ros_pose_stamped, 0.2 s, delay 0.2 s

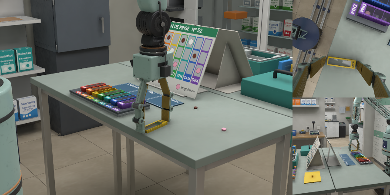R 622 -26 22, 0 0 -100, 98 21 0, 125. Base. Camera -242 -1112 546, 58 76 -30, 79 -61 -1
pose: {position: {x: 0.6225, y: -0.0264, z: 0.0218}, orientation: {x: -0.630, y: -0.776, z: 0.000, w: 0.000}}
gripper: {position: 0.1249}
base: {forward: 0.0000, left: 0.0000, turn_left: 0.000}

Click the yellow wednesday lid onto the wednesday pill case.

pose: {position: {x: 0.6227, y: -0.0264, z: 0.0223}, orientation: {x: -0.632, y: -0.775, z: 0.000, w: 0.000}}
gripper: {position: 0.0998}
base: {forward: 0.0000, left: 0.0001, turn_left: 0.000}
